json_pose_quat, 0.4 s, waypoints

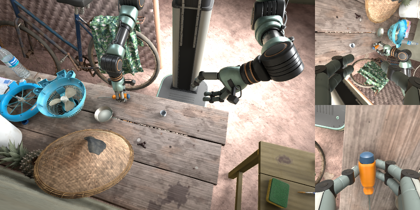R 400 -246 729, 0 -2 -100, 97 23 0, 24, tips 0 -21 145, 12 20 146, -12 20 147. L 480 136 1004, 0 -71 -71, 0 -71 71, 49, tips 0 34 145, 12 -32 146, -12 -33 146. Camera 856 131 1497, -49 -21 -85, -28 96 -7
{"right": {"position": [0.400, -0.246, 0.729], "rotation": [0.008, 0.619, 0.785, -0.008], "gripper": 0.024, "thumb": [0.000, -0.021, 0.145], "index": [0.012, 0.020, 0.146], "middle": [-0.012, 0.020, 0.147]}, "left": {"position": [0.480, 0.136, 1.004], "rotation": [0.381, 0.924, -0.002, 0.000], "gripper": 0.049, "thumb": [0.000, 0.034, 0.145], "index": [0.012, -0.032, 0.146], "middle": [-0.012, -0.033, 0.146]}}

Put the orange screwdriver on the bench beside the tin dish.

{"right": {"position": [0.400, -0.246, 0.725], "rotation": [0.009, 0.619, 0.785, -0.008], "gripper": 0.010, "thumb": [0.000, -0.008, 0.140], "index": [0.012, 0.010, 0.144], "middle": [-0.012, 0.009, 0.143]}, "left": {"index": [0.012, -0.033, 0.146], "middle": [-0.012, -0.034, 0.146]}}
